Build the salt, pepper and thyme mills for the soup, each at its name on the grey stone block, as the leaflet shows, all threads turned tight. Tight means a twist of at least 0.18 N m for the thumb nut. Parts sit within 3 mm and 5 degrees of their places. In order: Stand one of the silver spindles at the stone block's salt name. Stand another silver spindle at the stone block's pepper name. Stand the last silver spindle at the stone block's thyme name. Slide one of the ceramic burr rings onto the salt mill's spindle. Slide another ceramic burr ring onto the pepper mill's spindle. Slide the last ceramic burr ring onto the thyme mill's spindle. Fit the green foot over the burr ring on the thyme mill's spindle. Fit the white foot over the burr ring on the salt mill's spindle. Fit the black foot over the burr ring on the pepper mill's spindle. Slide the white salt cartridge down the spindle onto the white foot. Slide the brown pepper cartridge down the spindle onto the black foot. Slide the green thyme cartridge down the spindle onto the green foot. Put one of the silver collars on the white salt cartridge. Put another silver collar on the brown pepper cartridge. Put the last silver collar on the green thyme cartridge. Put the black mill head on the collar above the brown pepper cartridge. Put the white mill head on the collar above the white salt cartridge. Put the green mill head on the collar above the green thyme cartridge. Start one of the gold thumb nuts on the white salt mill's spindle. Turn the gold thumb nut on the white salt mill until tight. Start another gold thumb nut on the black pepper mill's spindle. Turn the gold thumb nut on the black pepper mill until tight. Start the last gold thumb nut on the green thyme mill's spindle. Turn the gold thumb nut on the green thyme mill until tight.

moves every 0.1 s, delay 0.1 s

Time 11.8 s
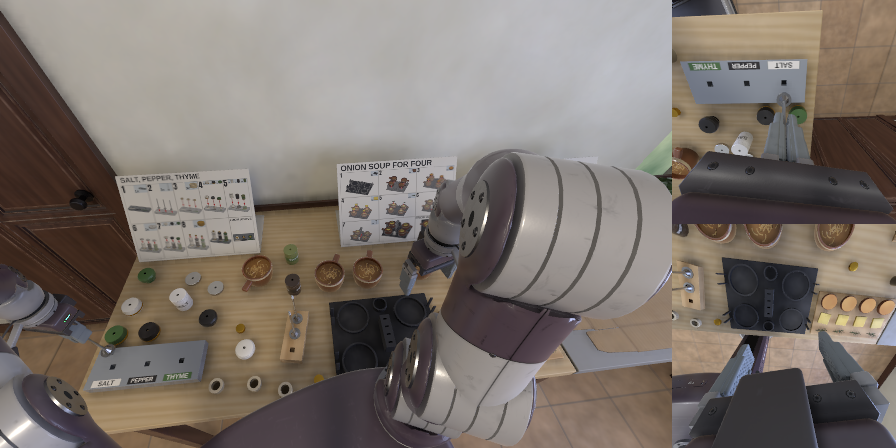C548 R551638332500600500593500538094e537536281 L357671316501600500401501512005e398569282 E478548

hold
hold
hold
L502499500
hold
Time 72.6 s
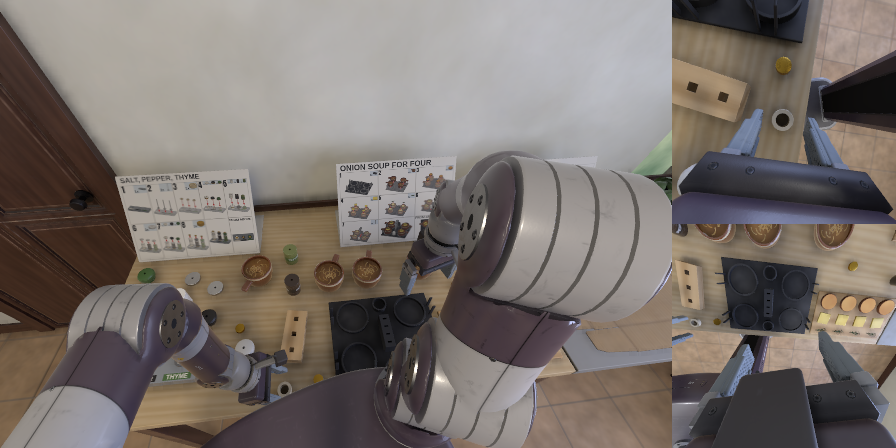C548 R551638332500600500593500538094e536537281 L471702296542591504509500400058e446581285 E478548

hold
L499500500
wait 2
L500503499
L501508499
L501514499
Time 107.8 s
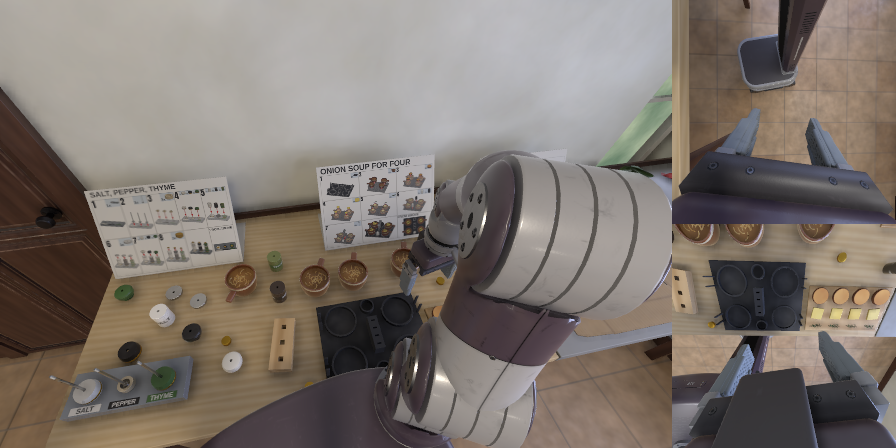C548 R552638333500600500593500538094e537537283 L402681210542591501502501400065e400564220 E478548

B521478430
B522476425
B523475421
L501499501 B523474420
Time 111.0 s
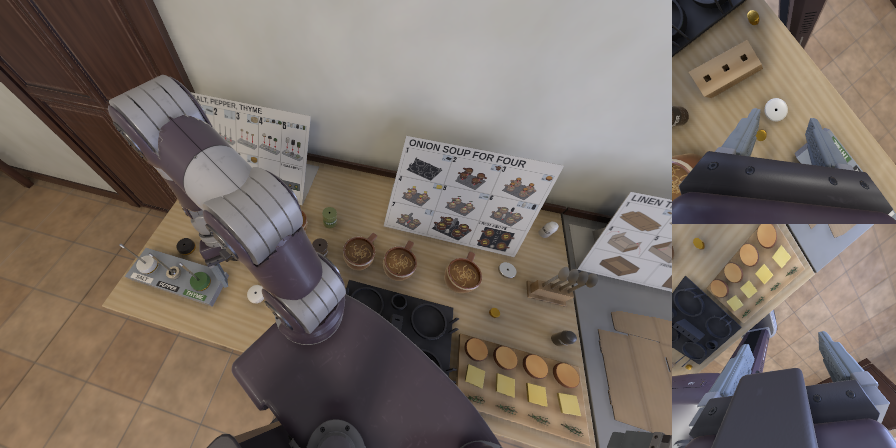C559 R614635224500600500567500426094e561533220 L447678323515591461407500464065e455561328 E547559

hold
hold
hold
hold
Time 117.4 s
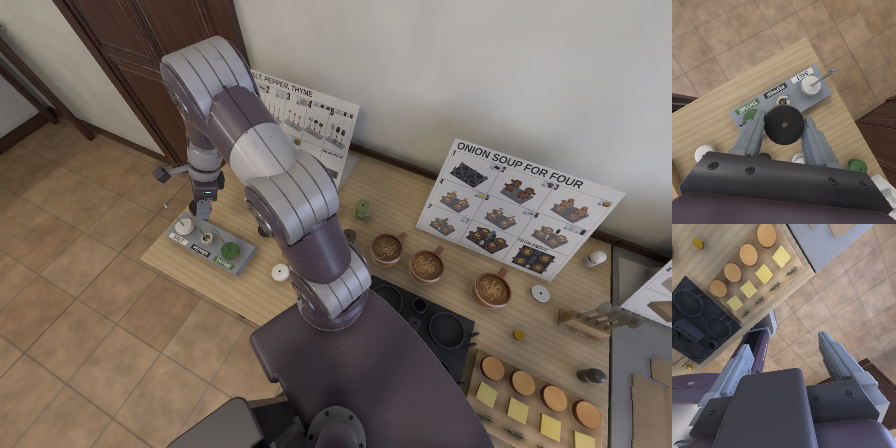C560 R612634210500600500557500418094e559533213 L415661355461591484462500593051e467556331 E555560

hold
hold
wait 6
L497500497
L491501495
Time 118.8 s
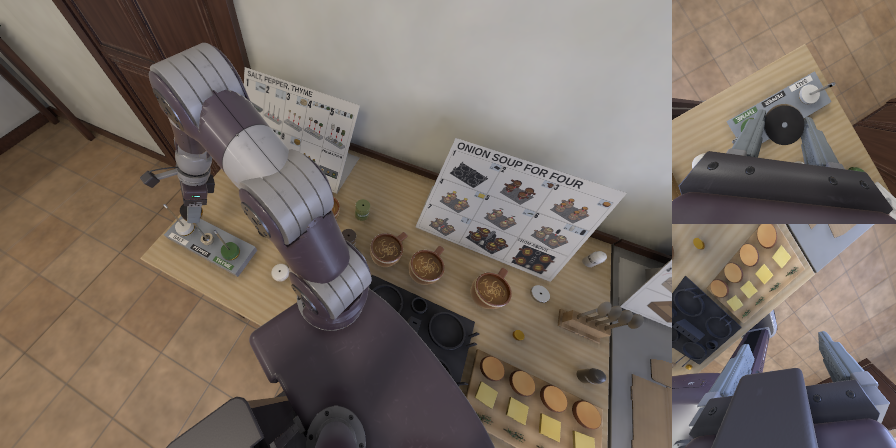C560 R612634210500600500557500418094e559533213 L408663353462591484462500593051e462558330 E555560

L498513498
L501507499
L501503500
L501503500
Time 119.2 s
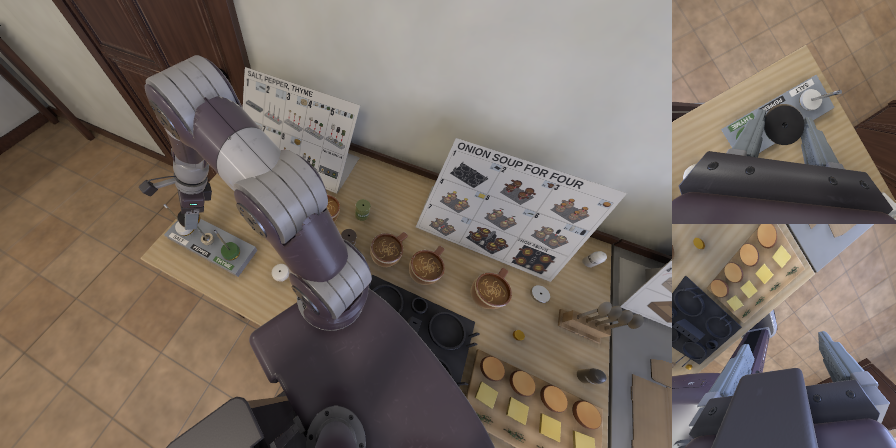C560 R612634210500600500557500418094e559533213 L405668352461591484462500593051e459562331 E555560

L501504499
L501503499
hold
hold
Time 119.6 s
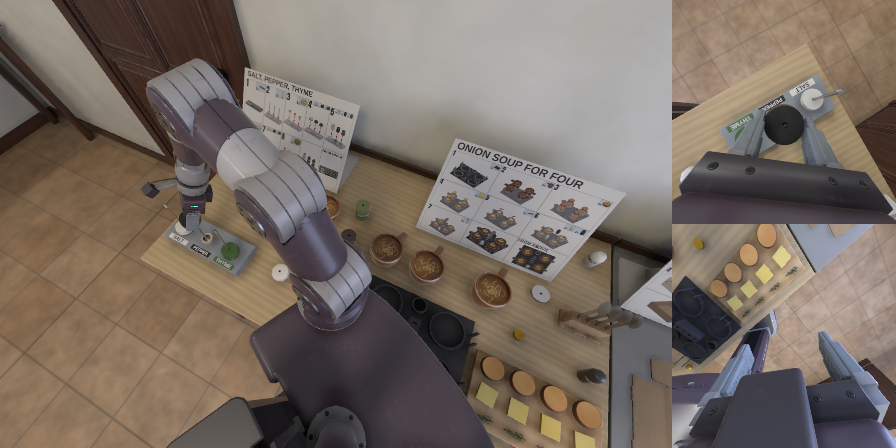C560 R612634210500600500557500418094e559533213 L405670352461591484462500593051e459564332 E555560

hold
hold
hold
L502499499
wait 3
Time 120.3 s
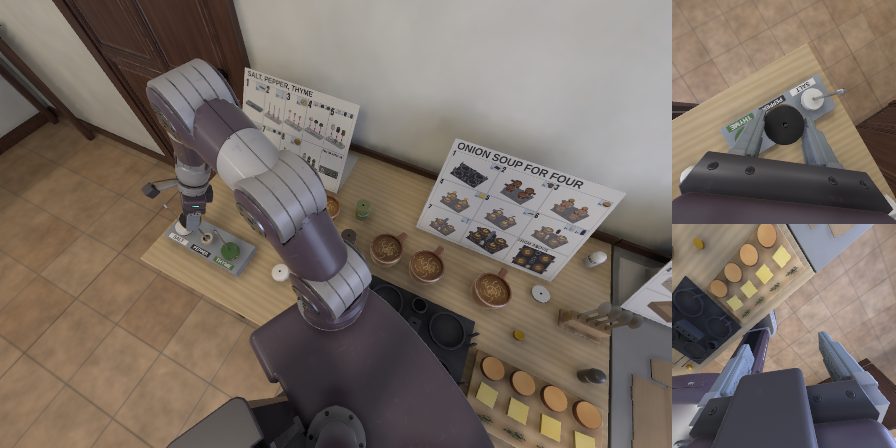C560 R612634210500600500557500418094e559533213 L406670352461591484462500593051e459563332 E555560

L501505500
L501513500
L501525500
L502536499
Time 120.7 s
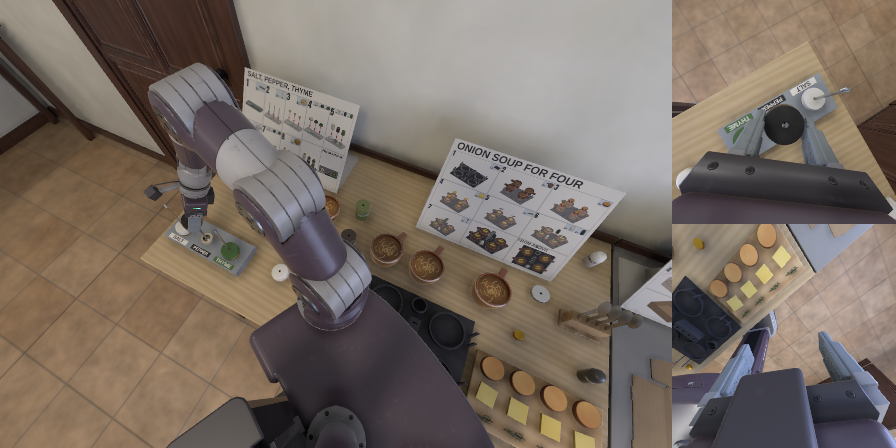C560 R612634210500600500557500418094e559533213 L405673352460590484462500592051e458565333 E555560

L500544499
L500539501
L501532500
L502524499
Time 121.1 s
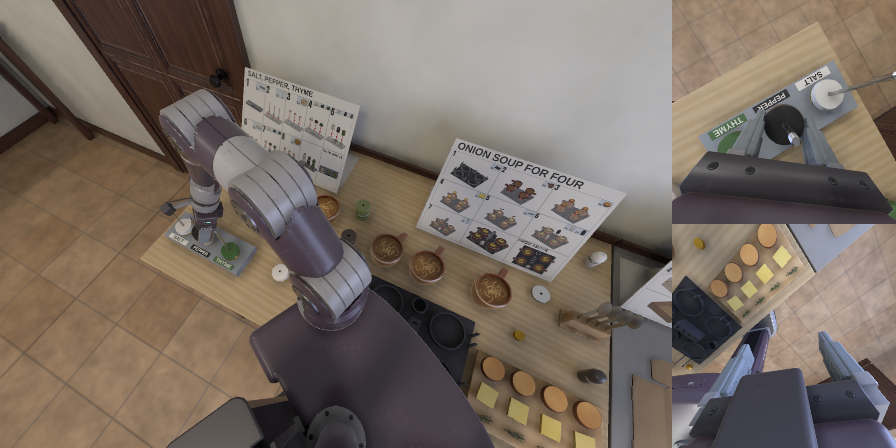C560 R612634210500600500557500418094e559533213 L406691352462591483462501592051e454577336 E555560

L502517499
L501512499
L502512498
L502515497
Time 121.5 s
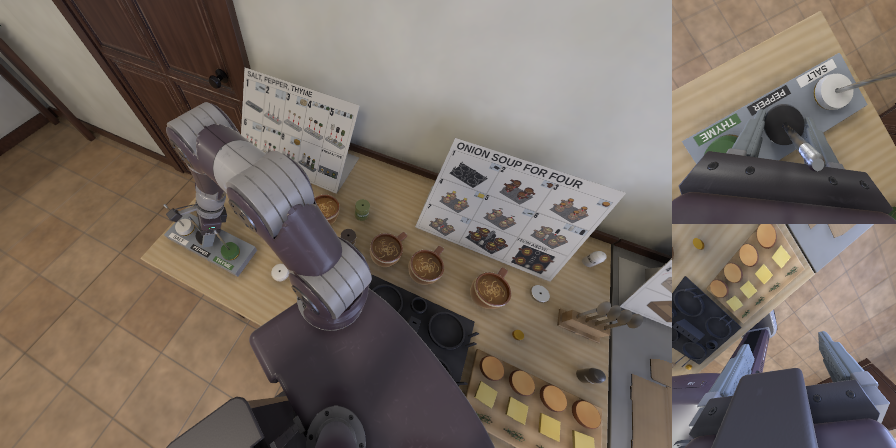C560 R611635210500600500557500418094e558533214 L405696353460590485462498593051e452584338 E555560

L502514497
hold
hold
hold
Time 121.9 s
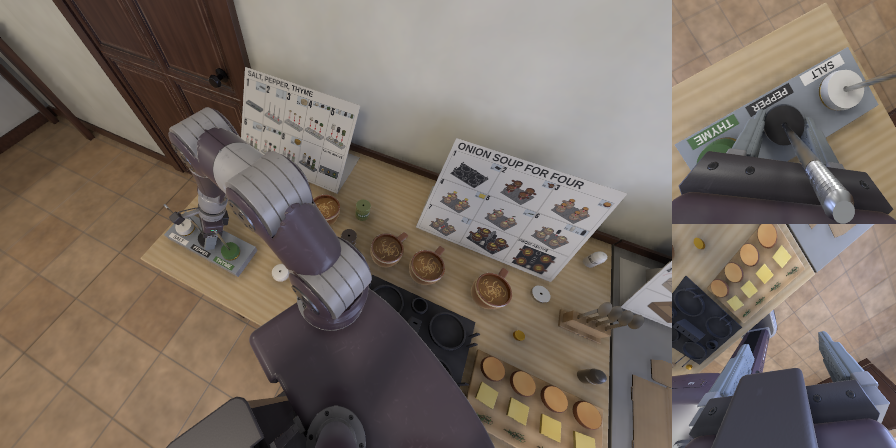C560 R612634210500600500557500418094e559533213 L406700352461591484462500593051e452587338 E555560

L502500499500500500514
hold
hold
hold
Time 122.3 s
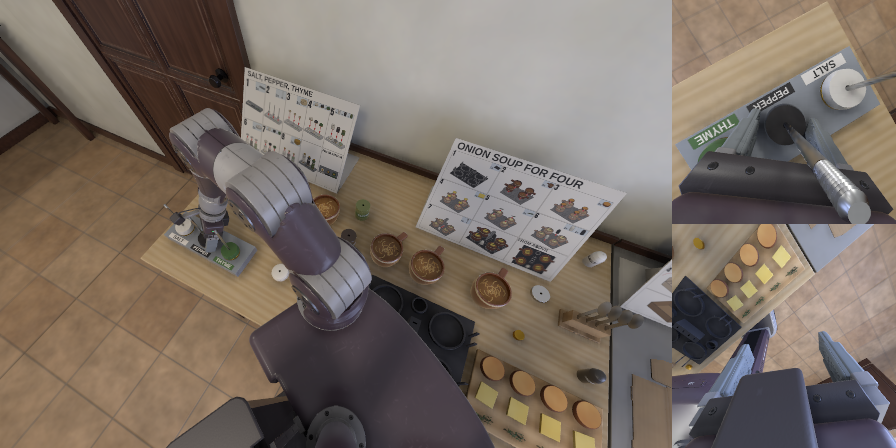C560 R612634210500600500557500418094e559533213 L406700352461591484462500593065e452587338 E555560

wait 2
L501492499
L501484500
L502472501
L505463505500501500500
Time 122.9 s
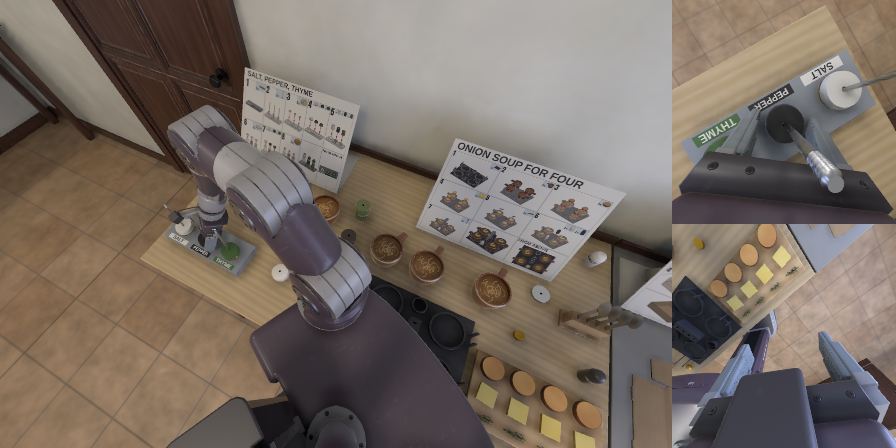C560 R612634210500600500557500418094e559533213 L406697352461591484462500593065e452584338 E555560

L514464516500505500500
L524473528500508500503
L532488536500510500500
L536500540500511500500
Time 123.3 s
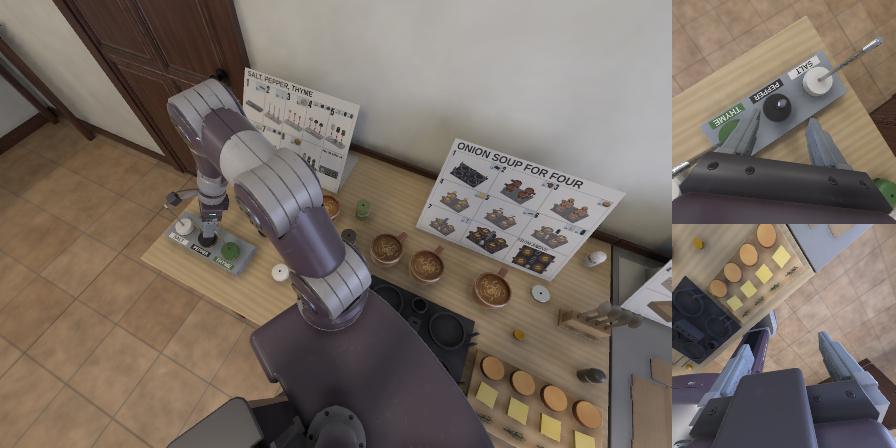C560 R612634210500600500557500418094e559533213 L411684359460591487468500595066e459573339 E555560

L536505542500512500500
L536506542500512500500
L534505538500511499500
L530504533501510499500
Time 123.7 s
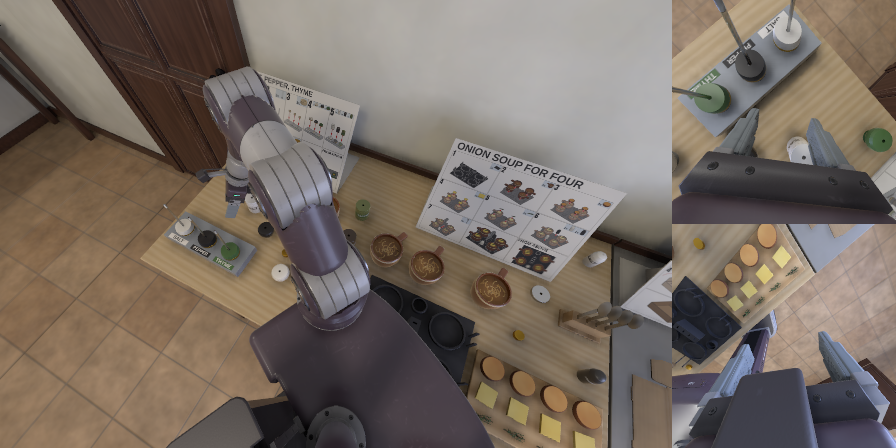C560 R612634210500600500557500418094e559533213 L426685375457590493484500599068e469575347 E555560

L522503524501508500500
L514502515501505500500
L507500507
hold
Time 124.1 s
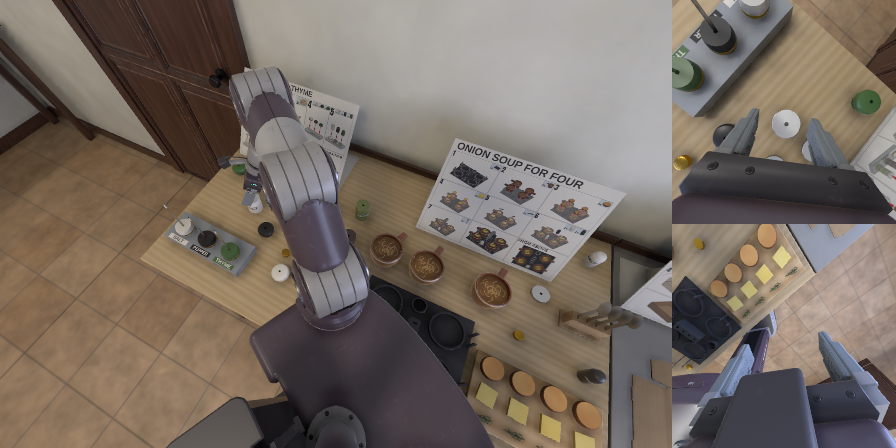C560 R611634210500600500557500418094e559533213 L435687386457590498496500600068e475577352 E555560

hold
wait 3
L500499499
hold
hold
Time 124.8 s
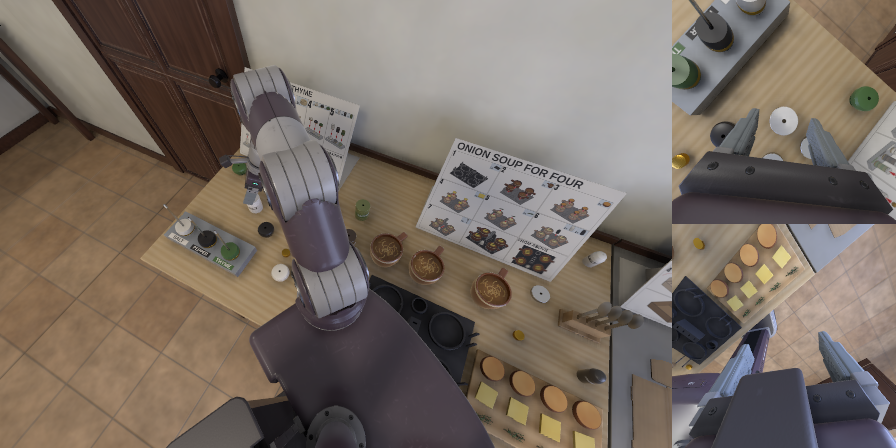C560 R612634210500600500557500418094e559533213 L435687387458591499496500600068e475577352 E555560

hold
L500506500
L499513501
L499523501
L500529501500500500500
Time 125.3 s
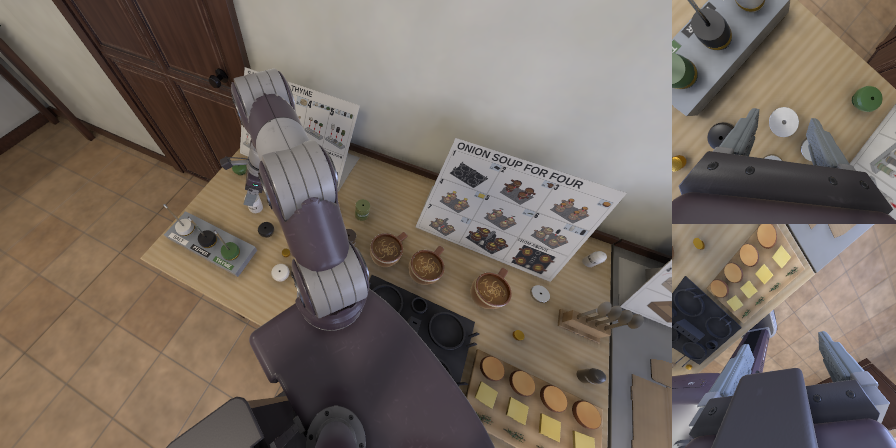C560 R612634210500600500557500418094e559533213 L435690387458591498496500600068e474580353 E555560

L500527500
L500518500
L501508499
hold
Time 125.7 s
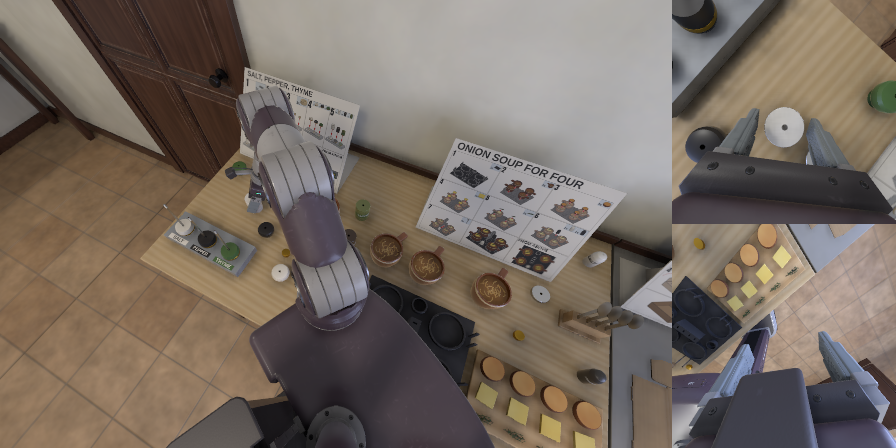C560 R612634210500600500557500418094e559533213 L435700387458591498496500600068e473589356 E555560

hold
L500499500500500500465
hold
hold
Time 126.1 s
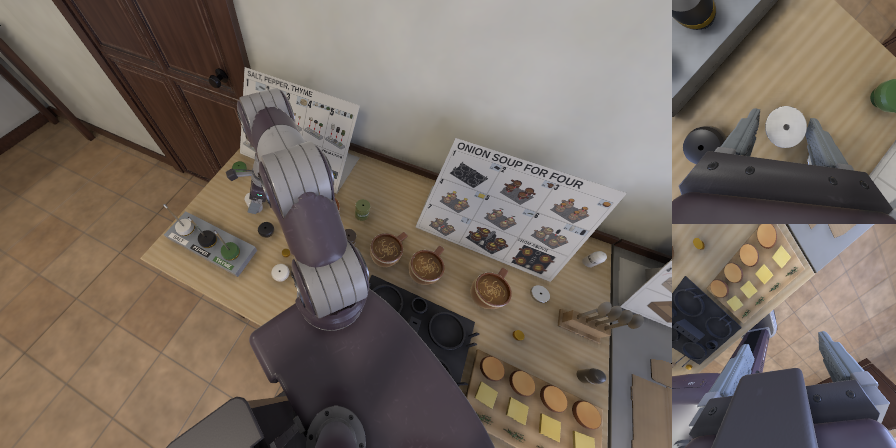C560 R612634210500600500557500418094e559533213 L435701387458591498496500600050e473590356 E555560

hold
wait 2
L500493499
L500485499
L500470499
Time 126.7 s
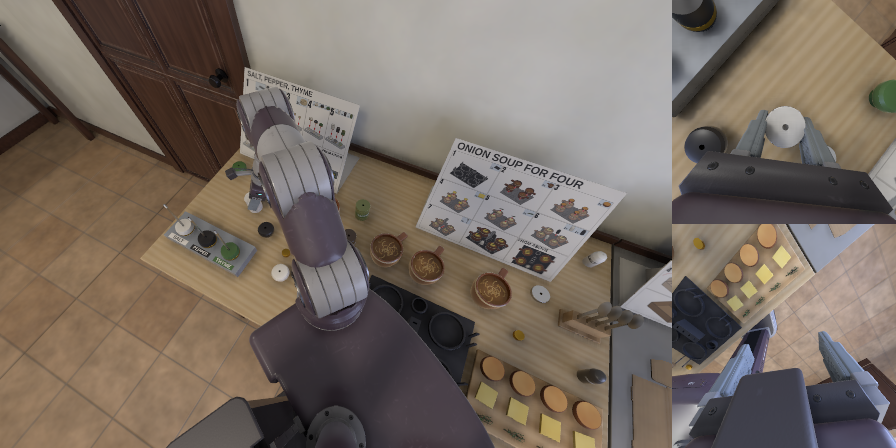C560 R612634210500600500557500418094e559533213 L435699387458591498496500600045e473589356 E555560

L500459498
L495450495500499500500
L487449492500497500500
L476454486499494500500
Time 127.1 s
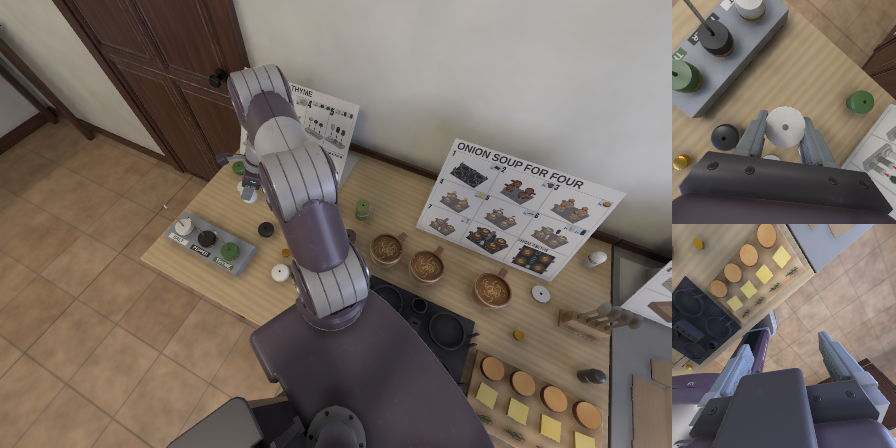C560 R612634210500600500557500418094e559533213 L433682386458591499495499600045e474576351 E555560

L466462481499491500500
L459469477500489500500
L456474475500489500500
L455476475500489501500
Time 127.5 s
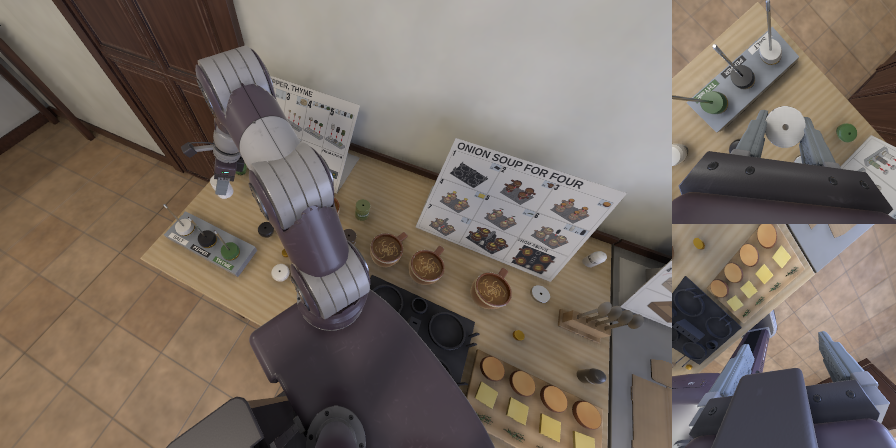C560 R612634210500600500557500418094e559533213 L419667379459591493482500598045e469566343 E555560

L455477475500489501500
L458478476499490501500
L463481478499491501500
L473485484500493501500
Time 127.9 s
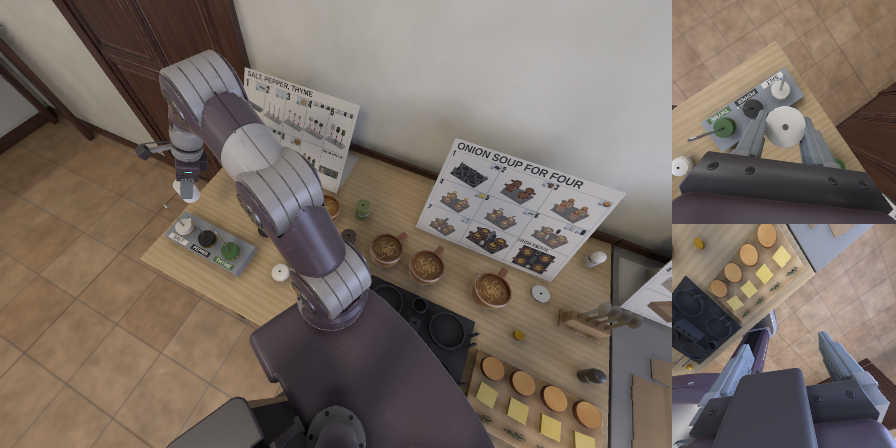C560 R612634210500600500557500418094e559533213 L400659369460591486468500595045e461564337 E555560

L484490490500495501500
L493494496
hold
hold
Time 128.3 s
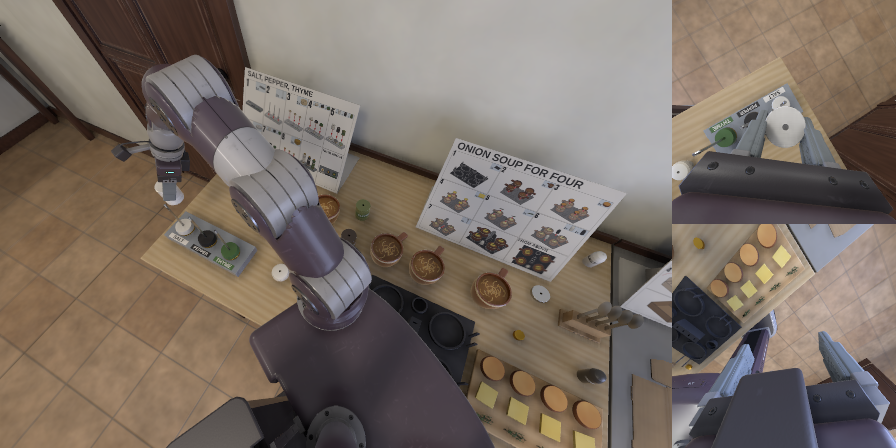C560 R612634210500600500557500418094e559533213 L394655365461590484462500592045e457564335 E555560

hold
L501499499
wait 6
L497499497
L491500495
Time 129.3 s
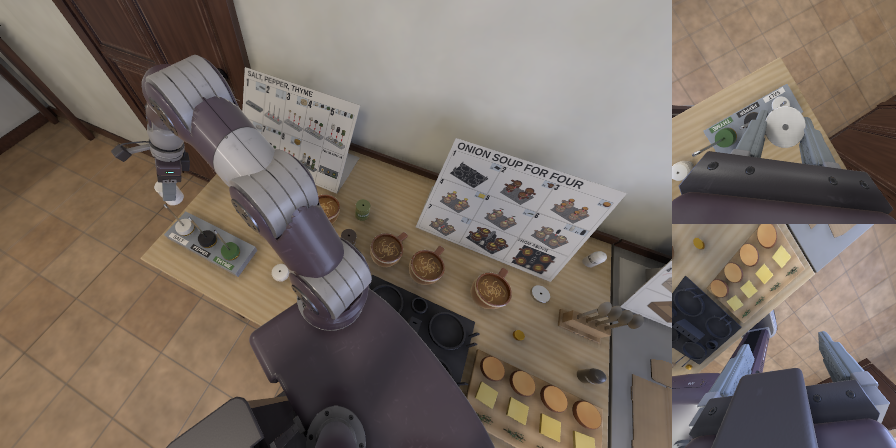C560 R612634210500600500557500418094e559533213 L394655365460590484462500592045e457564335 E555560

L484501493
L481502491
L486503493
L495503497
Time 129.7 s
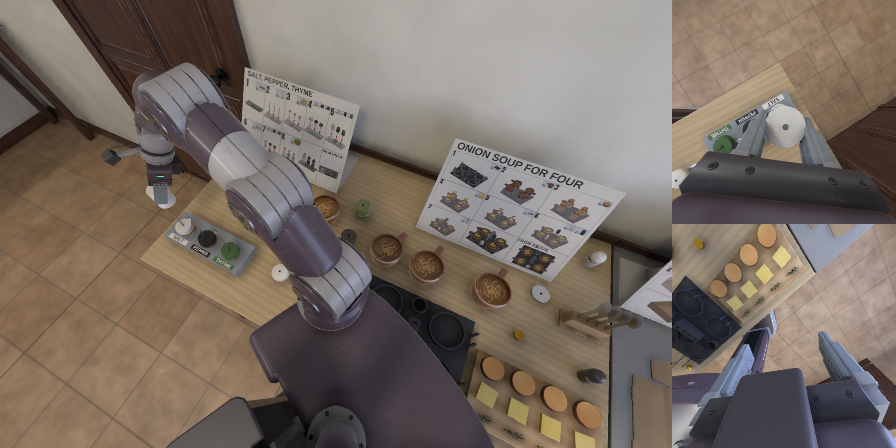C560 R612634210500600500557500418094e559533213 L388656363461591484462500592045e453567334 E555560

L500503499
L501503499
L501503499
L501503500
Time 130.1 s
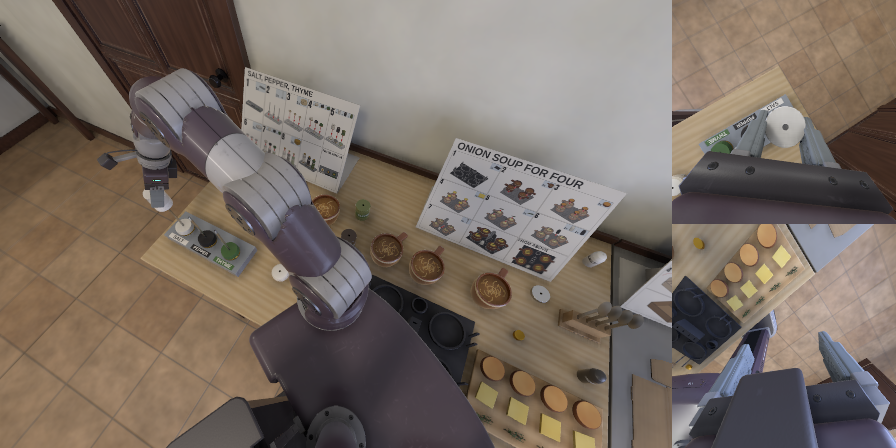C560 R612634210500600500557500418094e559533213 L386658362460590484462500593045e452568334 E555560

hold
hold
hold
hold
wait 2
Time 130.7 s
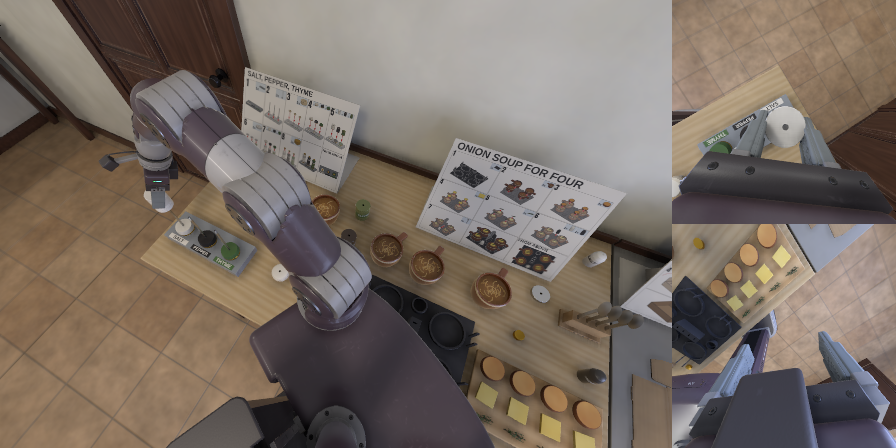C560 R612634210500600500557500418094e559533213 L386660362460590484462500593045e452569334 E555560

L502498500
hold
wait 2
L501505499
L501512499
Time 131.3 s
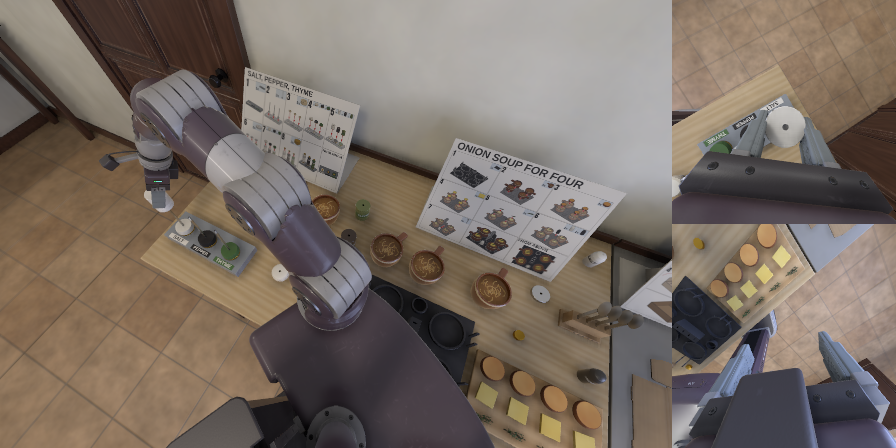C560 R612634210500600500557500418094e559533213 L386659362460590484462500593045e452569334 E555560

L501523499
L501531500
L502537500
L502537499
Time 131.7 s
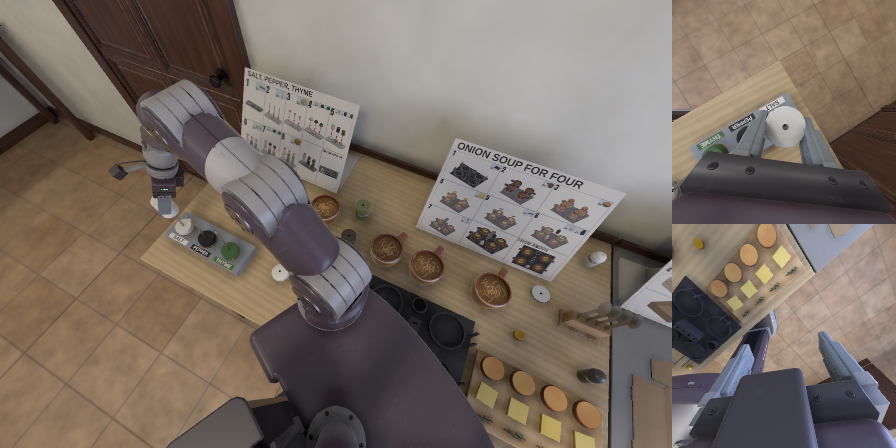C560 R612634210500600500557500418094e559533213 L386669362461591484462500592045e450574336 E555560

L502534499
L501529500
L502521499
L501512499
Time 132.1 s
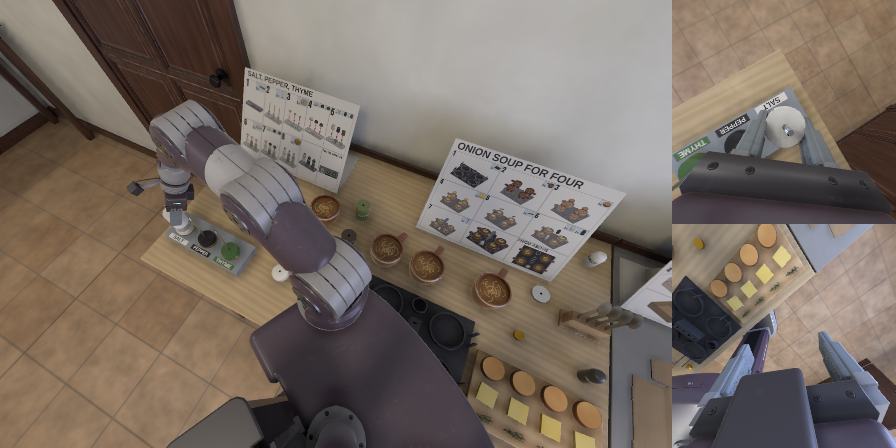C560 R612634210500600500557500418094e559533213 L386684362461591484462500592045e447584338 E555560

L501504500
hold
hold
hold
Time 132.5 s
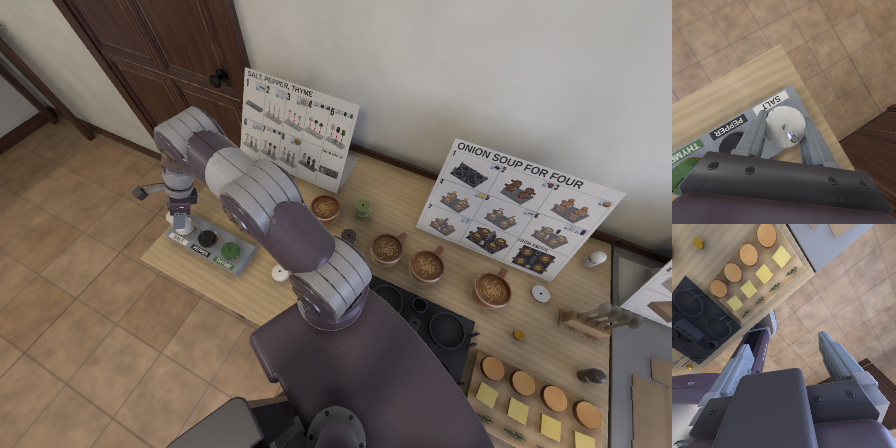C560 R612634210500600500557500418094e559533213 L386687362460590484462500593045e446587339 E555560

L501500499500500499514
hold
hold
hold
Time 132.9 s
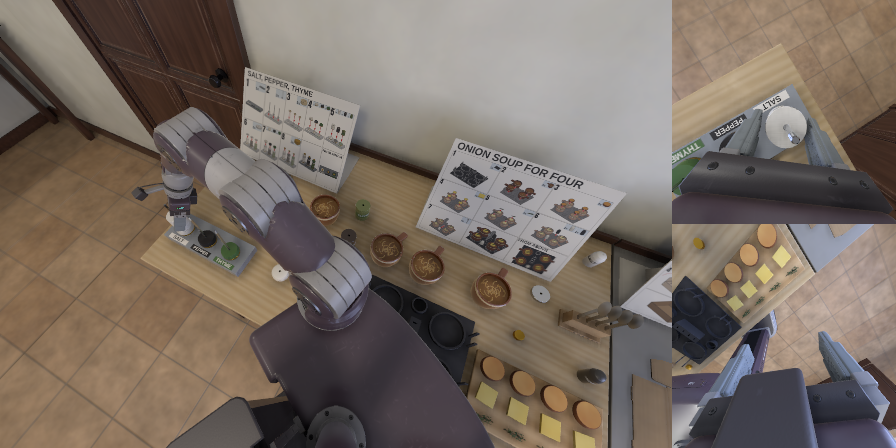C560 R612634210500600500557500418094e559533213 L386687362461591484462500593059e446587339 E555560

hold
hold
L501492500
L502484500
L505471501
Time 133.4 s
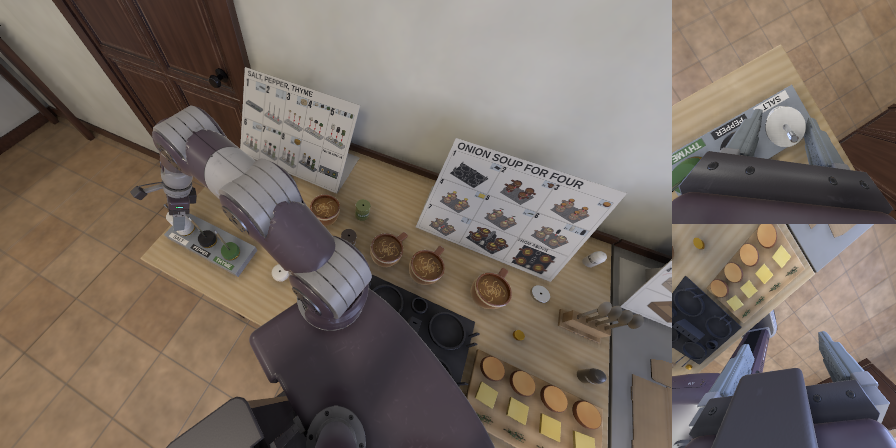C560 R612634210500600500557500418094e559533213 L386685362461591484462500593059e446586339 E555560

L510462504500501500509
L525466511500502500500
L541478517500503500500
L550490521500504500500
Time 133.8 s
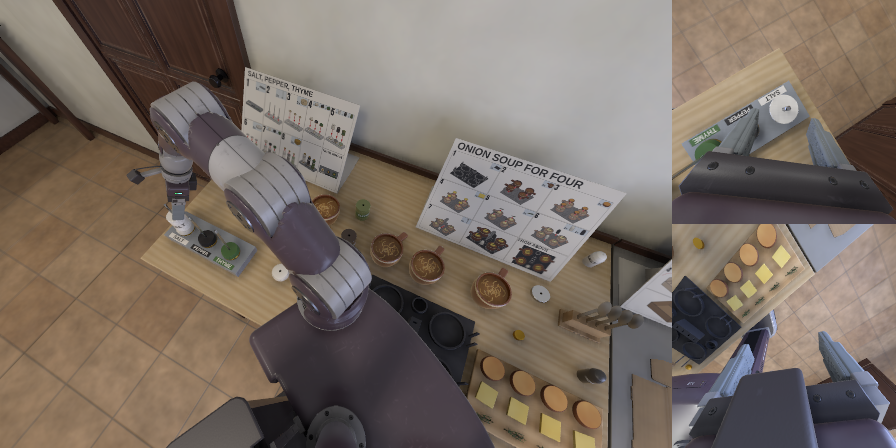C560 R612634210500600500557500418094e559533213 L393673366460591485464500593068e451575338 E555560

L552497522500504500500
L554501518499504499500
L556502512499504499500
L557504504500504499500
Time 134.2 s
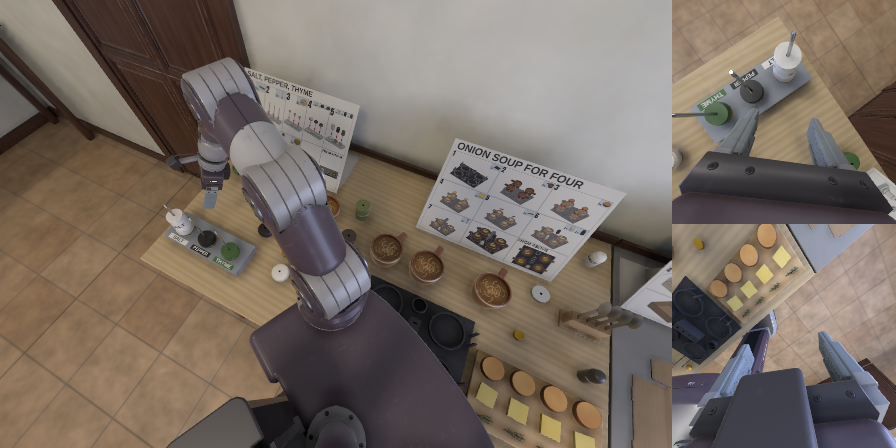C560 R612634210500600500557500418094e559533213 L415672373459590487470500595068e463569342 E555560

L557506497500504499500
L556508491500504499500
L556508487500504499500
L555509485500504499500
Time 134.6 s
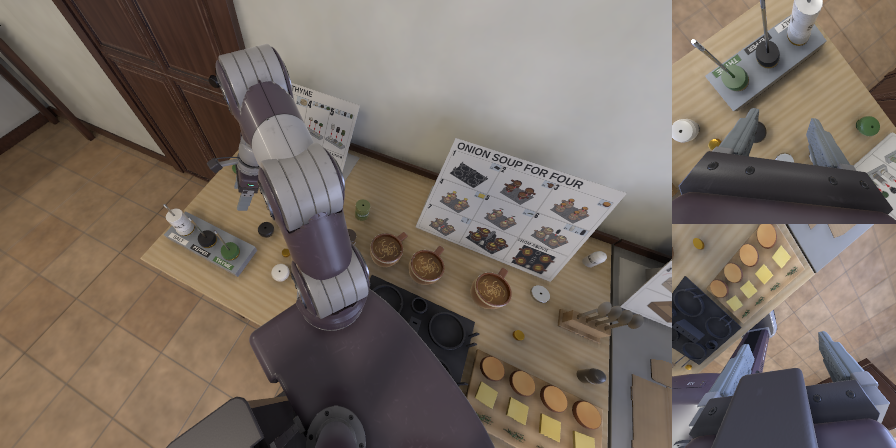C560 R612634210500600500557500418094e559533213 L438674372458590490476499597068e476565343 E555560

L555509484500504499500
L555509484500504499500
L555509484499504499500
L555509484499504499500
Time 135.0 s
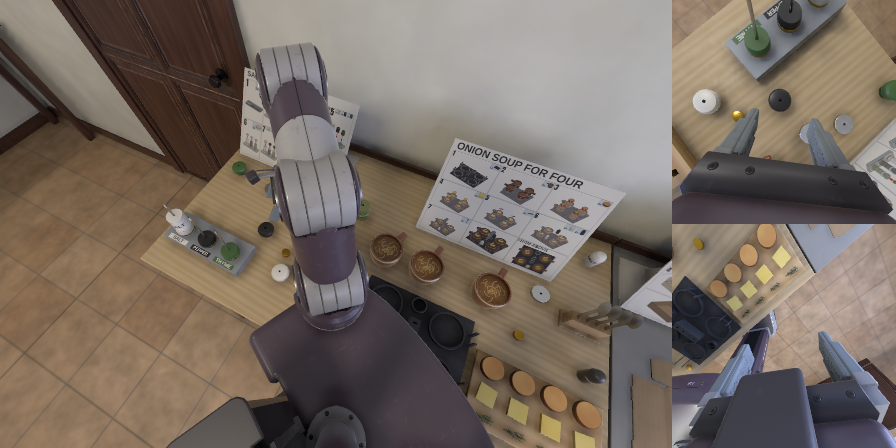C560 R612634210500600500557500418094e558533213 L460678366457590493482499598068e489563342 E555560

L555509485500505499500
L555509485500505499500
L555509484499504499500
L555510484499504498500
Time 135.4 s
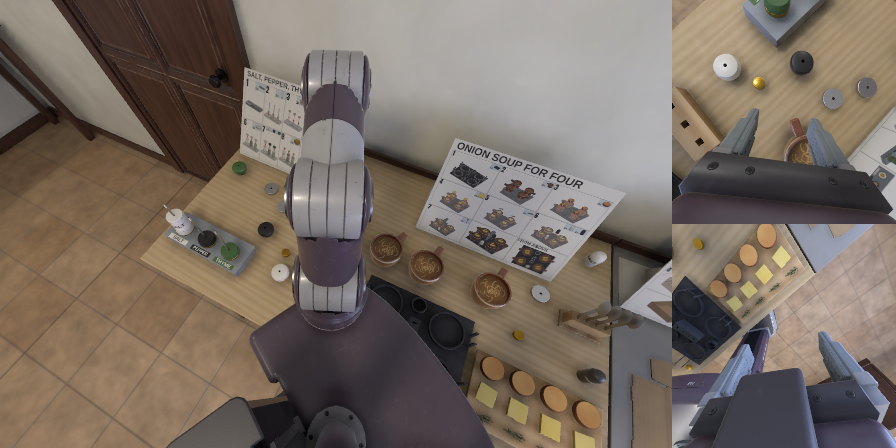C560 R611634210500600500557500418094e558533213 L483682359457590496489499599068e504564341 E555560

L554510484500504498500
L551509485500504499500
L545508487499503499500
L533506490499502498500
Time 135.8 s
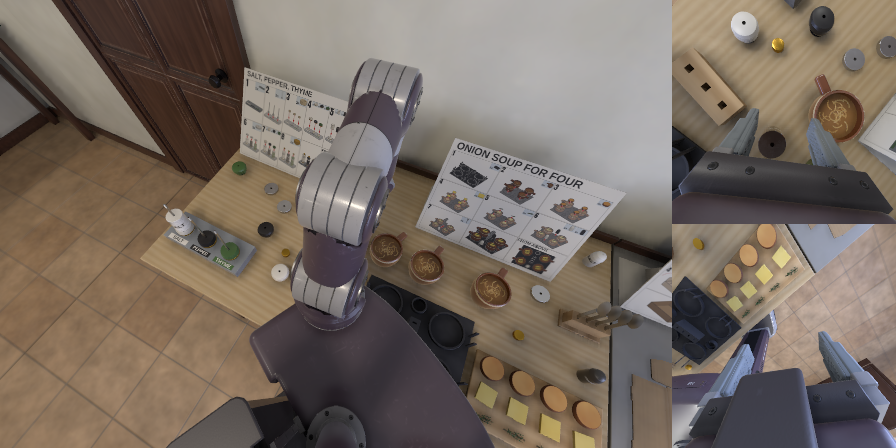C560 R611634210500600500557500418094e558533213 L504685353456590498494499600068e520566339 E555560

L520504493
L510502497500501499500
hold
hold
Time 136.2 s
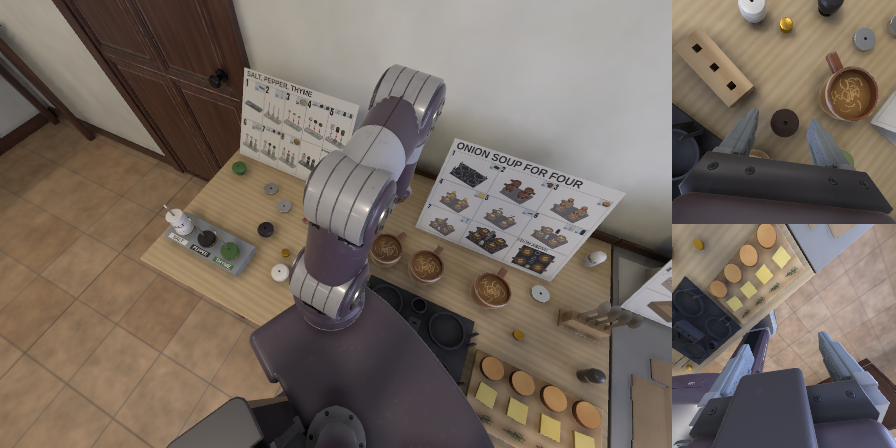C560 R611634210500600500557500418094e558533213 L512687351457590499496499600068e528568337 E555560

hold
hold
hold
L498500500
hold
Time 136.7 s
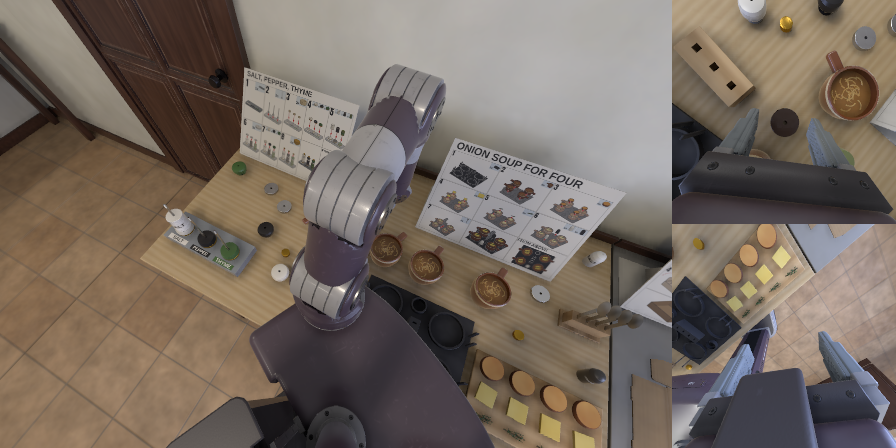C560 R611634210500600500557500418094e558533213 L512687351457590499496500600068e528568337 E555560

hold
hold
hold
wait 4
L500505501
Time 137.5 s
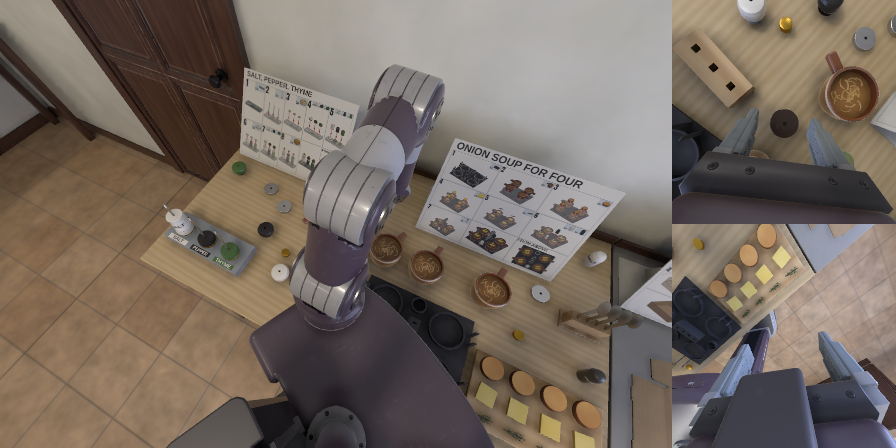C560 R611634210500600500557500418094e558533213 L512687351457590499496500600068e528568337 E555560

L501513502
L501523502
L500529501
L500525500
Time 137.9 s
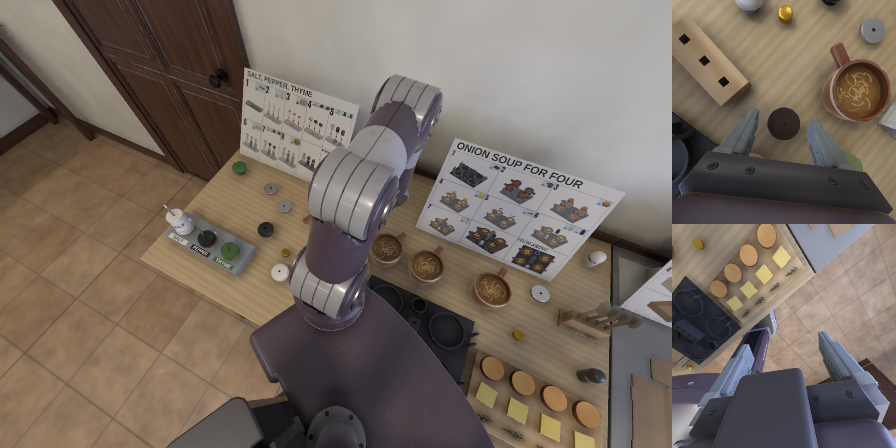C560 R611634210500600500557500418094e558533213 L512694352457590498496500600068e529573340 E555560

L500517499500500499500
L500508499
L499503499
hold
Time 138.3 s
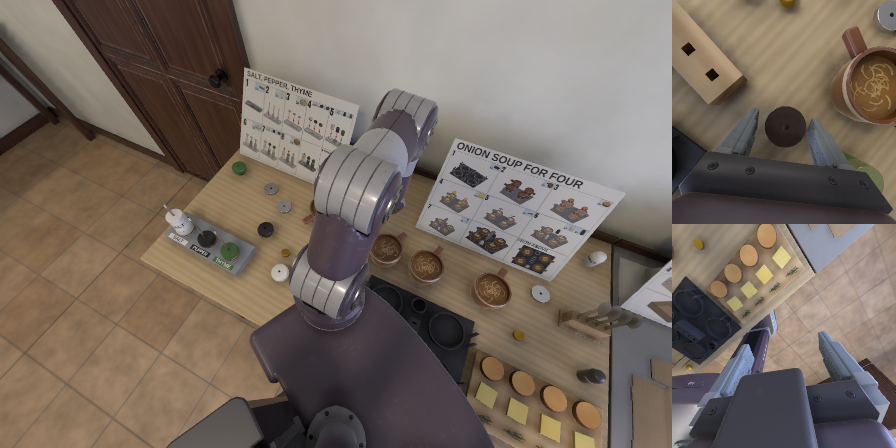C560 R611634210500600500557500418094e558533213 L512701352458591498496500600068e530581342 E555560

L500499499500500500465
hold
hold
hold
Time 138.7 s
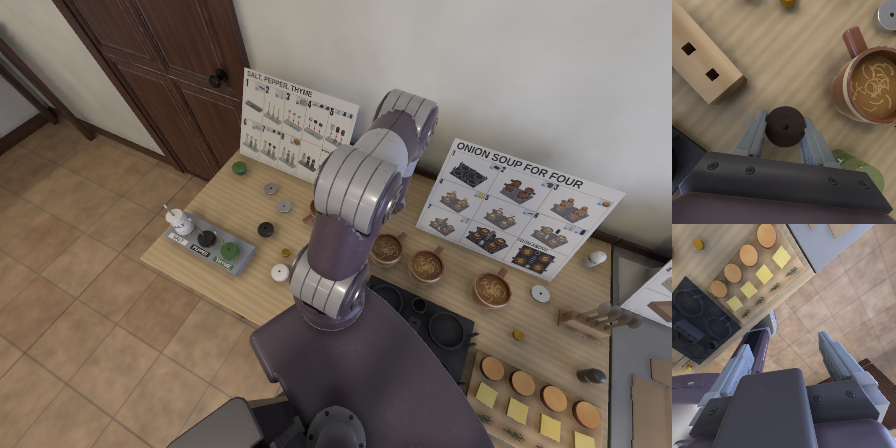C560 R611634210500600500557500418094e558533213 L512701352458591498496500600047e530581342 E555560

L499499500
hold
hold
hold
L500493499
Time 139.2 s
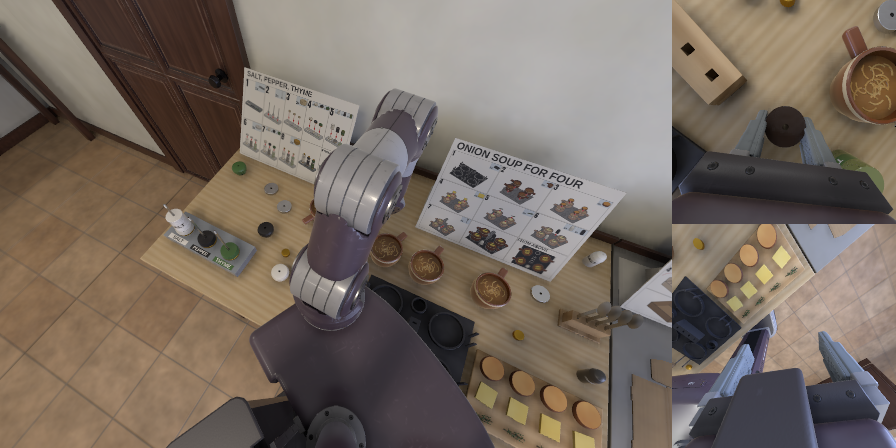C560 R611634210500600500557500418094e558533213 L512701352458591498496500600046e530581343 E555560

L500484499
L499470500
L497458500
L490451500500499500500
